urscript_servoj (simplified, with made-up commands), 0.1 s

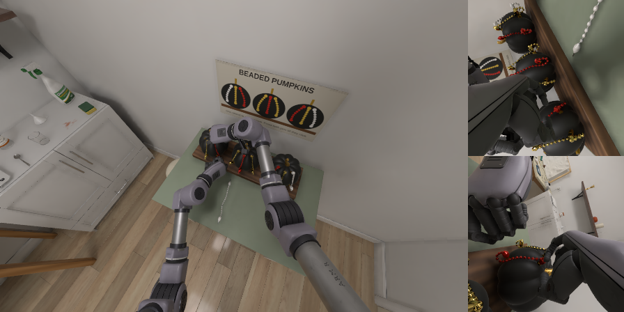R joints 45 -13 51 -145 71 75, 664 76 988, 51 15 -85, -15 99 8, 10, tips 16 28 108, 22 63 109, 5 44 74, -11 40 66, -27 37 59. L joints 3 -5 96 -145 39 59, 580 92 930, 88 24 -40, -23 97 8, 10, tips 15 -28 108, 22 -65 110, 5 -43 74, -11 -40 66, -27 -38 59. Torso joints 575. Base. Head 0 60. Camera 227 0 1592, 50 0 -87, 0 -100 0
right: servoj([0.7887, -0.2253, 0.8901, -2.5281, 1.2322, 1.3016])
right: rq_move(228)
right: set_thumb([0.016, 0.028, 0.108])
right: set_index([0.022, 0.063, 0.109])
right: set_middle([0.005, 0.044, 0.074])
right: set_ring([-0.011, 0.040, 0.066])
right: set_little([-0.027, 0.037, 0.059])
left: servoj([0.0440, -0.0813, 1.6716, -2.5362, 0.6779, 1.0262])
left: rq_move(227)
left: set_thumb([0.015, -0.028, 0.108])
left: set_index([0.022, -0.065, 0.110])
left: set_middle([0.005, -0.043, 0.074])
left: set_ring([-0.011, -0.040, 0.066])
left: set_little([-0.027, -0.038, 0.059])
set_torso([0.575])
set_base([0.000, 0.000, 0.0000])
set_head([0.0016, 1.0461])

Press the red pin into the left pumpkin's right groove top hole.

right: servoj([0.7631, -0.2275, 0.9691, -2.5525, 1.2760, 1.3340])
right: rq_move(218)
right: set_index([0.023, 0.070, 0.114])
right: set_middle([0.005, 0.043, 0.074])
right: set_little([-0.027, 0.038, 0.059])
left: servoj([0.0435, -0.0804, 1.6742, -2.5372, 0.6796, 1.0282])
left: set_index([0.023, -0.065, 0.110])
left: set_ring([-0.011, -0.040, 0.065])
set_base([0.000, 0.000, 0.0002])
